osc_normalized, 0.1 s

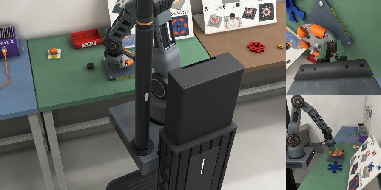R 392 57 71, 25 -21 -95, -72 62 -32, 21. Base. Camera -918 626 1207, 65 -35 -68, -46 -89 2

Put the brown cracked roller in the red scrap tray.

[0.001, 0.003, 0.048, 0.000, 0.000, 0.000, 1.00, 0.000, 0.000, 0.000]
